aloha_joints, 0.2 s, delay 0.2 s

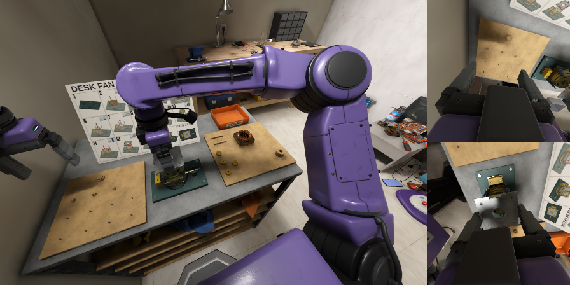R joints 135 18 70 96 -17 -101 12, 424 -8 144, 0 0 -100, 100 -4 0, 84. L joints 170 13 6 97 12 -88 34, 478 269 178, 0 0 -100, 0 -100 0, 94. Torso joints 611. Base. Head -23 46. Camera 124 -31 478, 64 -27 -72, -39 -92 0
[2.959, 0.223, 0.109, 1.691, 0.206, -1.544, 0.590, 1.00, 2.355, 0.315, 1.222, 1.680, -0.294, -1.764, 0.207, 0.89, 0.611, 0.000, 0.000, 0.000, -0.401, 0.801]

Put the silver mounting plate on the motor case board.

[2.961, 0.223, 0.109, 1.690, 0.207, -1.547, 0.591, 1.00, 2.349, 0.317, 1.240, 1.668, -0.286, -1.792, 0.222, 0.78, 0.610, 0.000, 0.000, 0.000, -0.400, 0.801]
